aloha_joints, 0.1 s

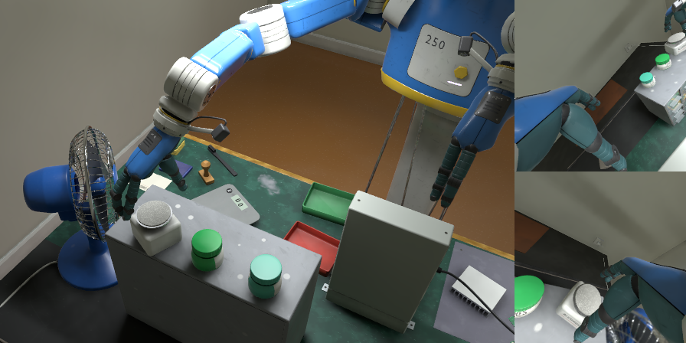R joints 73 38 -44 46 -132 68 -144, 812 -272 106, 2 5 -100, 96 -28 0, 96, tips 15 -12 123, 21 106 124, 4 106 125. L joints 73 56 -35 107 64 -101 54, 590 159 264, 0 0 -100, -100 0 0, 96, tips 15 12 123, 21 -106 124, 4 -106 125. Torso joints 747. Camera 1200 211 753, -60 -40 -69, -59 81 4
[1.280, 0.978, -0.615, 1.863, 1.111, -1.767, 0.944, 1.00, 0.015, 0.012, 0.123, 0.021, -0.106, 0.124, 0.004, -0.106, 0.125, 1.279, 0.669, -0.771, 0.810, -2.298, 1.187, -2.505, 1.00, 0.015, -0.012, 0.123, 0.021, 0.106, 0.124, 0.004, 0.106, 0.125, 0.747]

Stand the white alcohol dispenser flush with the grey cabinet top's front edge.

[1.280, 0.978, -0.616, 1.861, 1.111, -1.767, 0.943, 1.00, 0.015, 0.012, 0.123, 0.021, -0.106, 0.124, 0.004, -0.106, 0.125, 1.270, 0.648, -0.786, 0.779, -2.306, 1.161, -2.508, 1.00, 0.015, -0.012, 0.123, 0.021, 0.106, 0.124, 0.004, 0.106, 0.125, 0.747]
